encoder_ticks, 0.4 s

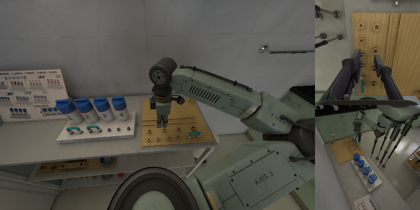R joints 80 102 -64 134 116 -99 -31, 527 -50 150, 0 0 -100, 100 0 0, 28. Torso joints 616. Base. Head -5 45. Camera 237 -7 548, 70 -6 -71, -9 -100 0
2958,3208,1315,3576,3373,924,1699,28,616,0,0,2048,1991,2559

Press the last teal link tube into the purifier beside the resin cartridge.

3148,3223,1292,3534,3360,928,1465,28,616,0,0,2048,1992,2559
